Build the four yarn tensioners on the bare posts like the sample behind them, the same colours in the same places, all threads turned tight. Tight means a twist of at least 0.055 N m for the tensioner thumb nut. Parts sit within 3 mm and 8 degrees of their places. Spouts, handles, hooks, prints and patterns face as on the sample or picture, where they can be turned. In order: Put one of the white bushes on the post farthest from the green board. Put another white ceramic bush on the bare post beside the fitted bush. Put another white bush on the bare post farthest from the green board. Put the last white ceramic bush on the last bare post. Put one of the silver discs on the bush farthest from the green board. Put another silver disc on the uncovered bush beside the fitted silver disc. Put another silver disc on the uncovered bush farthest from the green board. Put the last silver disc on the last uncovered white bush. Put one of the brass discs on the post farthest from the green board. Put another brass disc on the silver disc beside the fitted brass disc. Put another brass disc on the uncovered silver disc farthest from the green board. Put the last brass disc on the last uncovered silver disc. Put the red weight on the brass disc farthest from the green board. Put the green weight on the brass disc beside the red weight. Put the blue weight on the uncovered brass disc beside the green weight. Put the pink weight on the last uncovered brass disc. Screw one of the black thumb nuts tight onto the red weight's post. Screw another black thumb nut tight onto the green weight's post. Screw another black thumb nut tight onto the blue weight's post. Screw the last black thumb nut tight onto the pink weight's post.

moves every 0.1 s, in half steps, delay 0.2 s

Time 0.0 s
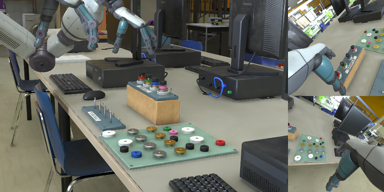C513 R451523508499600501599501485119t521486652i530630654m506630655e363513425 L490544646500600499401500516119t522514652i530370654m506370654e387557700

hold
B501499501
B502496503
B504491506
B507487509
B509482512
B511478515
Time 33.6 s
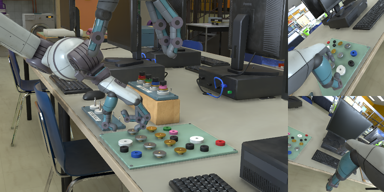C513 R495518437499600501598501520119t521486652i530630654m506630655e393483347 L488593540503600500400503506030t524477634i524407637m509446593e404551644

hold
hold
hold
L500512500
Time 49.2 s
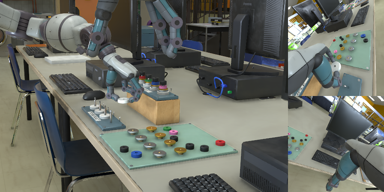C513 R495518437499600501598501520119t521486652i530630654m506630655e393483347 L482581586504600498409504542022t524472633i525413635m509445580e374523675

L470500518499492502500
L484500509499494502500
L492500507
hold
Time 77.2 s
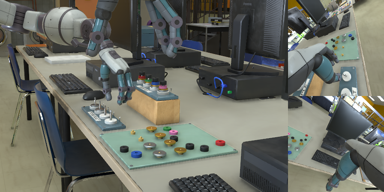C513 R495518437499600500598501520119t521486652i530630654m506630655e393483347 L478578587499600500423499564042t521473654i534411655m509412654e369516679

L548504403
L548504403
L548504403501498498500e585530439
L548506403e585526437
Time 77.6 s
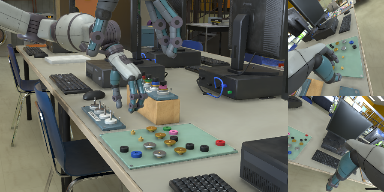C513 R495518437499600500598501520119t521486652i530630654m506630655e393484347 L488579566500600500423500564042t522473654i534411655m509412654e388525669

L548506403e579526434
L547512405e575528429
L547518409498498499500e569524428
L538530427
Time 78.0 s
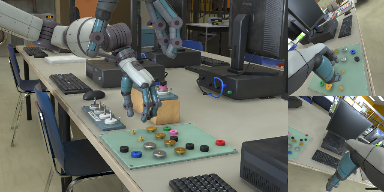C513 R495518437499600500598501520119t521486652i530630654m506630655e393484347 L498580546500600500422499563042t522473654i534411655m509412654e406531655

L526538448
L513538473
L504530489
L501518498
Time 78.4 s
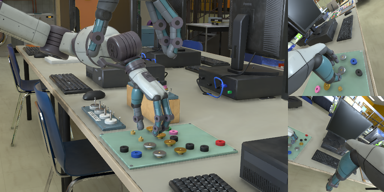C513 R495518437499600501598501520119t521486652i530630654m506630655e393484347 L505587532499600500422499562042t522473654i534410655m509412654e417537642

L500510500
L500504500
hold
hold
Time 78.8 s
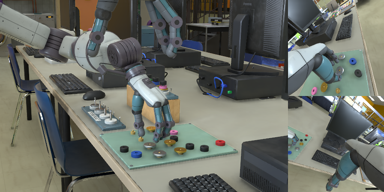C513 R495518437499600501598501520119t521486652i530630654m506630655e393483347 L506590531500600500422500562042t522473654i534411655m509412654e417539641

hold
L500512500
L500526500
L500532500
L500530500
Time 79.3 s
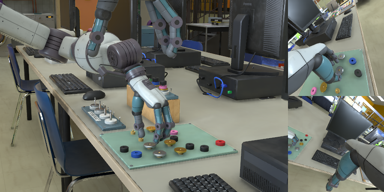C513 R495518437499600501598501520119t521486652i530630654m506630655e393483347 L506592531500600500422500562042t522473654i534411655m509412654e417540641

L501522498
L501512498
L500504500
hold
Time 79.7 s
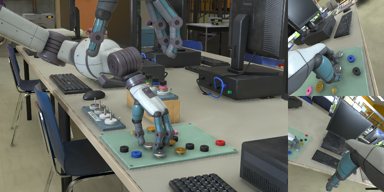C513 R495518437499600501598501520119t521486652i530630654m506630655e393483347 L506597531500600499422500562042t521473654i534411655m509412654e416543639

Li500500499
hold
Lt500497500i500503500m500501501
Lt500494500i500504501m500504501
Li500504500
Lt500494500i500506500m500506500
Lt500499500i500507500m500506500
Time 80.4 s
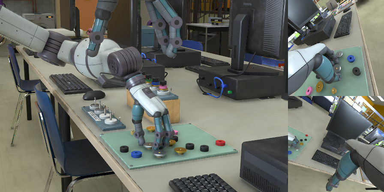C513 R495518437499600501598501520119t521486652i530630654m506630655e393483347 L506597531500600500422500562039t521472654i534413655m509413655e416542639

Li500501500m500506500
Lt500496499i499501499m500501499
Lt501491498i499501499m500501498
Lt501492498
